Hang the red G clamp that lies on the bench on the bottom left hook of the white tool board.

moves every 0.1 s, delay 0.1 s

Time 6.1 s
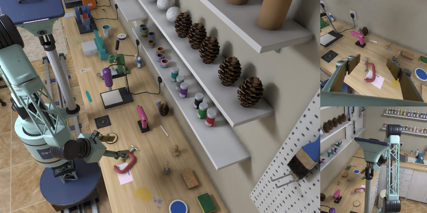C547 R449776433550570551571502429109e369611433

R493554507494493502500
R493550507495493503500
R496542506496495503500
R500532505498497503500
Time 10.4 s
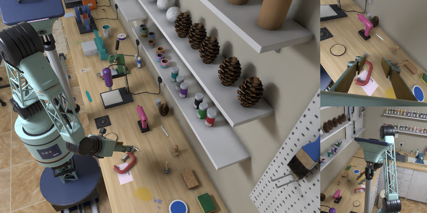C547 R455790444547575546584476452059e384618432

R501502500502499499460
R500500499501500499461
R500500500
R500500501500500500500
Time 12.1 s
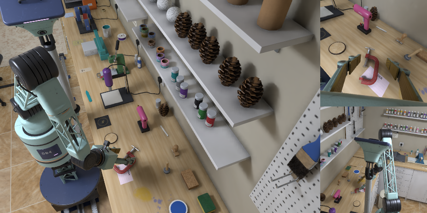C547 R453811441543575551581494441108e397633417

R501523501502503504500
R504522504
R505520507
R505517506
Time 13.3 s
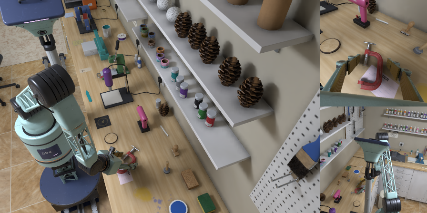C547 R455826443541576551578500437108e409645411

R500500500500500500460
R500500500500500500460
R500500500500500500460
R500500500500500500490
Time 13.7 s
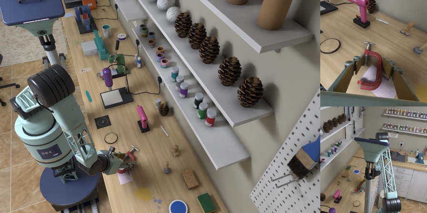C547 R455826443541576551578500438076e409645411

R500500500500500500490
R500500500500500500490
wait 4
R500489500
R500476500
R500462500499500499500
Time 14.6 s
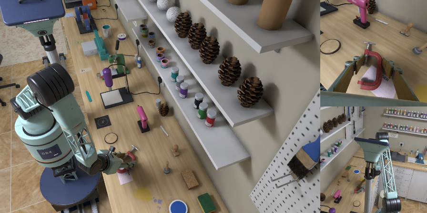C547 R455824443541576551578500437075e408644411

R500453500498499497500
R500449500496495493500
R500449500494492490500
R501452500493491488500
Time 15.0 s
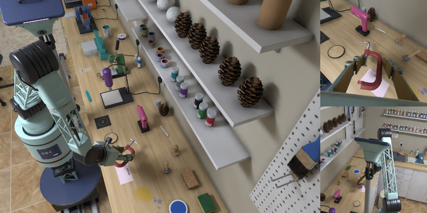C547 R455805443544576548580491441075e396629422

R500453500493491487500
R500453499492490487500
R500454500491490487500
R500455501491490488500
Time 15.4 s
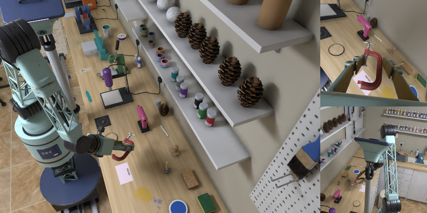C547 R455785443551574545584470455075e381615434

R500456500491491488500
R500456499491491488500
R501457500491491488500
R500460500492494490500
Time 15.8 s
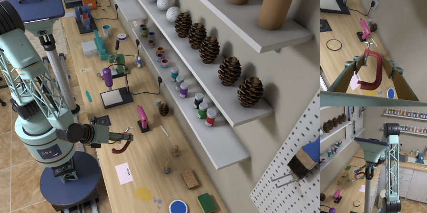C547 R455767443557571541582451472075e366605447

R500467500494496492500
R500480500497498495500
hold
hold
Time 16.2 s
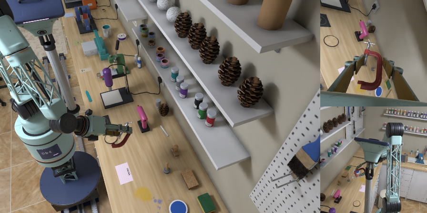C547 R455756443561569539579442480075e356600456

hold
hold
B506500500
B516500500
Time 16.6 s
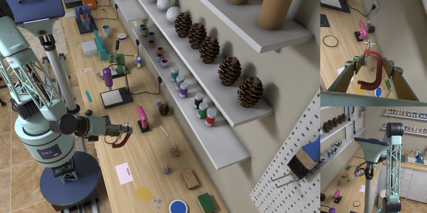C547 R456756443561569539579442480075e356600455

B528500500
B539500500
B549501500
B556501500
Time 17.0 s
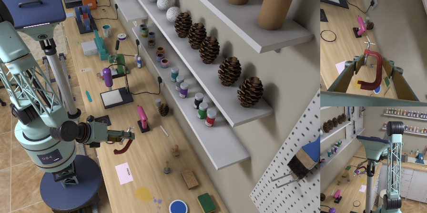C547 R460756432561569539578441480075e359600446

R500499499 B561500500
B564500500
R500498500500500499500 B565501500
B564501500
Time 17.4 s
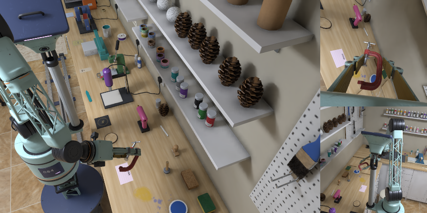C547 R469756408561569539578441480075e368600423

B559500500
B553500500
R499499500 B545500500
B536500500
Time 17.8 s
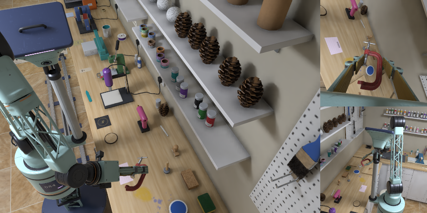C547 R478756385561568540578441480075e378600400

B524500500
B512500500
R499499501499501500500
hold
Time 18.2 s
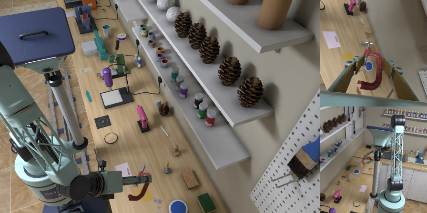C547 R481756377561568540579441480075e382600389

hold
hold
hold
R501498499
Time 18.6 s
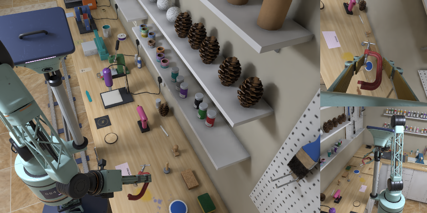C547 R481756377562569539578441480075e381600390

R507491493498499498500
R514484486496498496500
R520477480493495493500
R525473476490493491500
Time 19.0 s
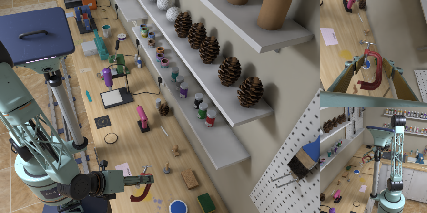C547 R485752374563568538577438484075e381600390

R525472476488491490500
R524474478488490490500
R522476479488489489500
R522477480488488489500
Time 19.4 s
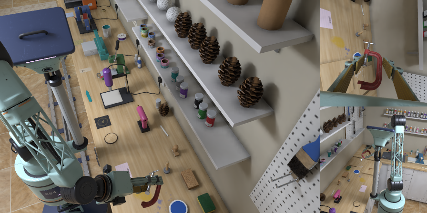C547 R495742364565567536570429506075e381600390

R521476480488488490500
R522476480488489491500
R522477480488489491500
R522477481488489490500
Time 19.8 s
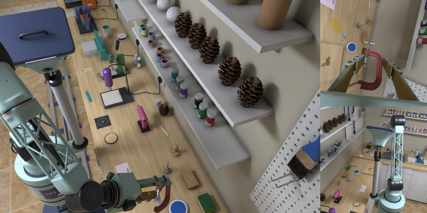C547 R504732355566565537558424531075e383601388

R522477481487489490500
R521476481487489491500
R521476482487488491500
R521477482487488491500
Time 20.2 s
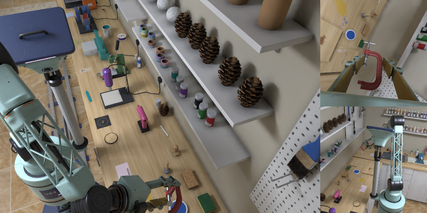C547 R513723347566565537541427554075e385602385

R522477482488489491500
R522477483488489491500
R522477483487489491500
R522477483487489491500
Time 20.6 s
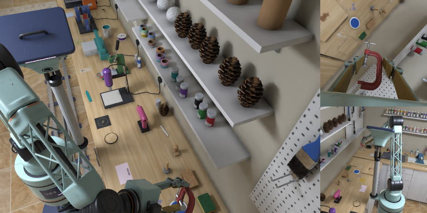C547 R522714340566565538522435573075e389605381

R522476484487489491500
R522476484487489491500
R522476485487489491500
R523477485487489492500
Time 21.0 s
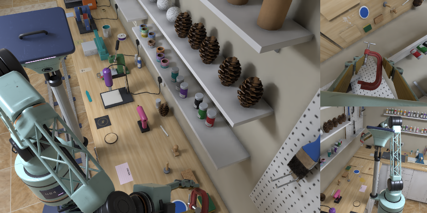C547 R531704333566566537502449586075e394607378

R523476487487489492500
R524476488486489492500
R524476489486489491500
R524476490487489491500
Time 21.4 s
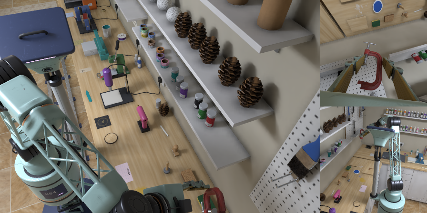C547 R540695328565567535482468593075e399610375

R524475492487489492500
R527474494487489492500
R531472499488490491500
R533471504490491491500
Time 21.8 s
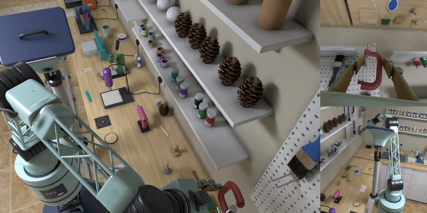C547 R551685324565568534464488593075e406614372

R529474507493494492500
R522479508
R512488506499500496500
R504495502500500497500
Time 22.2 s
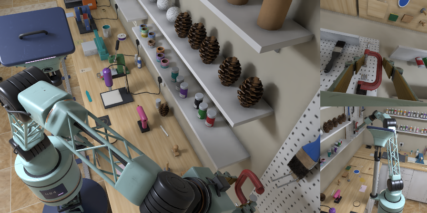C547 R562675327567567533456499590075e412617372

hold
hold
hold
hold
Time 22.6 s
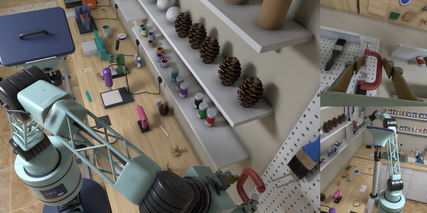C547 R563675327568565533456500590075e412617372

R509501500
R519503500500501499500
R528505501500501498500
R529503503
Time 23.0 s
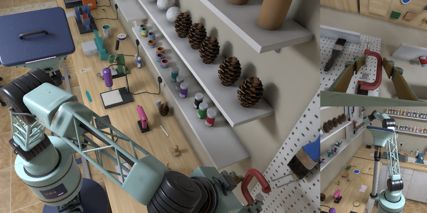C547 R568676327568566533457500590075e415618371

R528501505500501497500
R527501507
R524501508
R521501508
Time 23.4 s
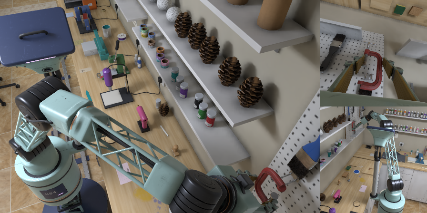C547 R579677329569565532457501590075e423624369

R516506505500500498500
R510510502
R505511499
R502510499
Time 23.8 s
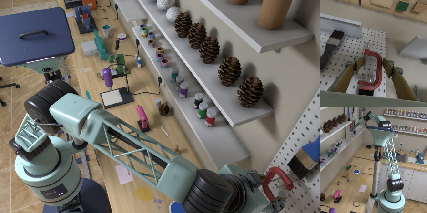C547 R586681331569564532457501590075e428627369

R501508498
R501506499
R500503499
hold
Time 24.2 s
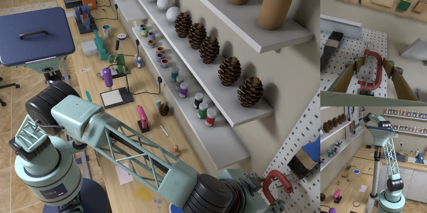C547 R586684330570563533457501590075e429628369

hold
hold
R499499499
hold
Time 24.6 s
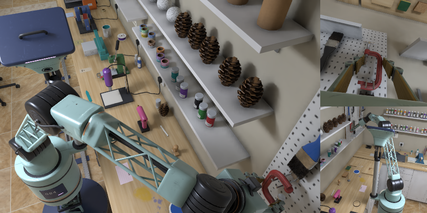C547 R586684330570564532457502590075e429628369

R500499500
hold
R500499500500500500500
hold
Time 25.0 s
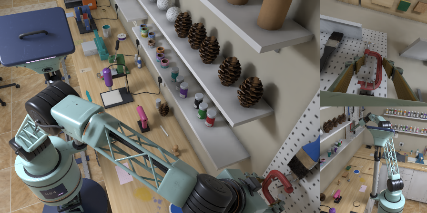C547 R586684330570564532457501590075e429628369

hold
hold
hold
R499500500500500500526
hold
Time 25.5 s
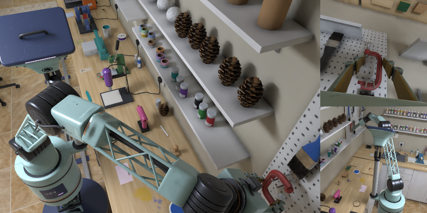C547 R586684330569565532457502590075e429628369

hold
hold
hold
hold
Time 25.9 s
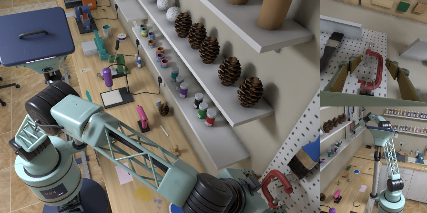C547 R586684330569564532457502590102e429628369

R499500499
R492499497
R481497493
R469492488
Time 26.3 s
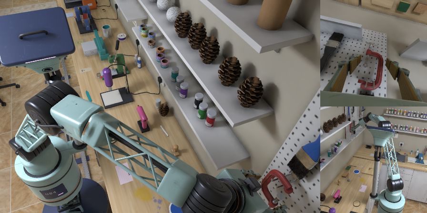C547 R585684330569565532457502590102e428627369

R461489483
R456488482
R454488481
R457488483
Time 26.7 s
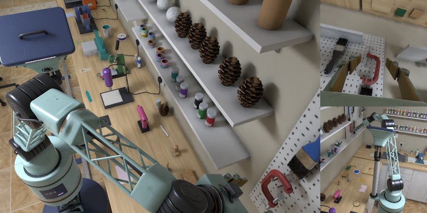C547 R570680324570564532458502591102e417620369

R464491485
R479495492
hold
R501500500
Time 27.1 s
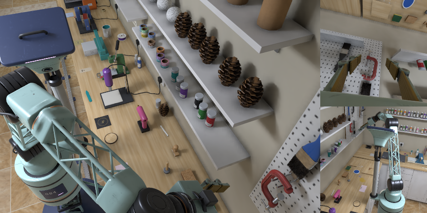C547 R555676318571563532458502591102e407615369

hold
hold
R500501500500500500500
hold
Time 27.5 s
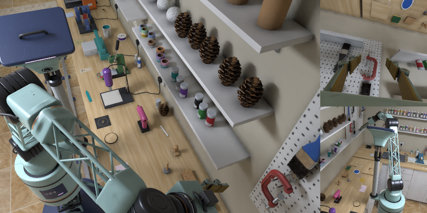C547 R555676318570564532457502590102e408616369

hold
hold
hold
hold
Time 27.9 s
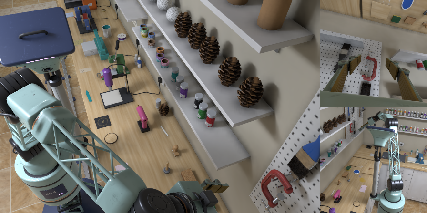C547 R555677318570564532457502590102e408616369

hold
hold
hold
hold
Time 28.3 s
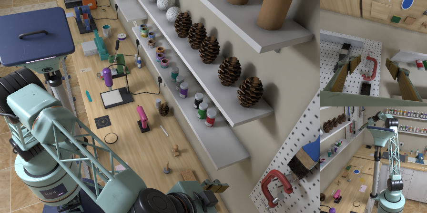C547 R555677318570564532457502590102e408616369

hold
hold
hold
hold
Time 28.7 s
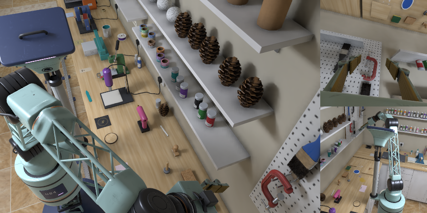C547 R555677318570564532457502590102e408616369

done
